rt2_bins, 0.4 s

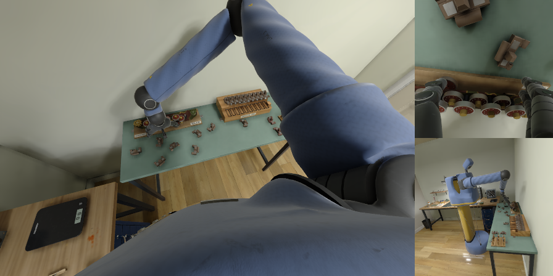R 687 103 841, 44 9 -89, -12 99 4, 152, tips 0 -90 177, 15 90 178, -15 89 178. Base. Head -16 57. Camera 124 -22 1527, 52 -15 -84, -27 -96 0

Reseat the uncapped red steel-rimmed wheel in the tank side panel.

0 126 127 128 128 128 128 0 128 128 128 128 128 128 128 128 128 128 128 128 128 128
